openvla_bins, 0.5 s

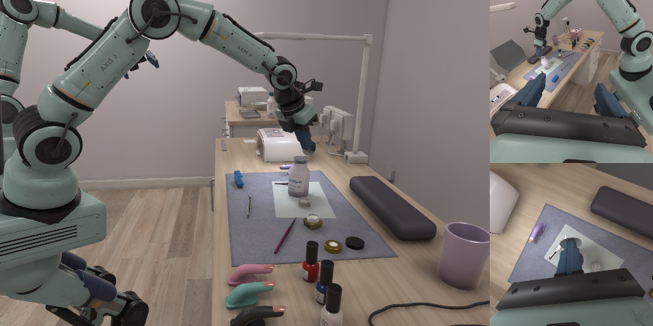R 170 -53 877, 39 71 59, 64 24 -73, 0. L -336 -306 1024, 58 59 -56, -81 44 -38, 94. Camera 380, -1 -95 -32

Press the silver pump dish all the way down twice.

117 148 125 128 128 128 0 128 128 128 128 128 128 255
